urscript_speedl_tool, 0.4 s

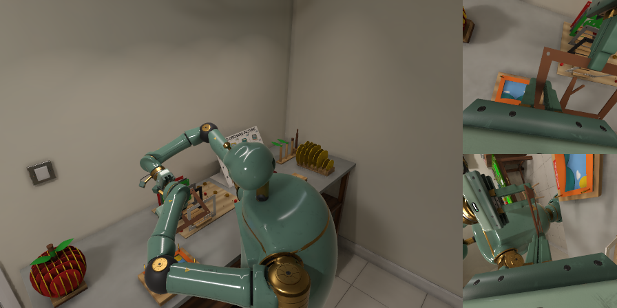R -249 677 980, 60 53 -60, -33 84 42, 0. L -268 709 883, -33 84 43, 73 -6 68, 17. Base. Camera 952, -1 44 90, 100 2 0

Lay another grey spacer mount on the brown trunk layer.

speedl(in_tool([0.000, -0.001, -0.007, 0.00, 0.00, 0.00]), a=5) # right
rq_move(212) # right
speedl(in_tool([0.000, 0.000, 0.000, 0.00, 0.00, 0.00]), a=5) # left
rq_move(255) # left
set_base([0.000, 0.000, 0.000])
